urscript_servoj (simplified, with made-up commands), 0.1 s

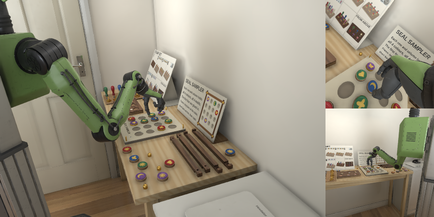R joints 13 19 113 -94 32, 517 -291 67, 0 0 -100, 86 -50 0, 46, tips 15 16 125, 23 77 126, 6 77 125, -10 40 66. Torso joints 688. Base. Camera -464 -911 561, 80 46 -39, 47 -88 -7
servoj([0.2232, 0.3262, 1.9738, -1.6346, 0.5498])
rq_move(132)
set_thumb([0.015, 0.016, 0.125])
set_index([0.023, 0.077, 0.126])
set_middle([0.006, 0.077, 0.125])
set_ring([-0.010, 0.040, 0.066])
set_torso([0.688])
set_base([0.000, 0.000, 0.0000])

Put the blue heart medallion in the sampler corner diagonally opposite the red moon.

set_thumb([0.015, 0.015, 0.125])
set_index([0.024, 0.078, 0.126])
set_base([0.000, 0.000, 0.0005])
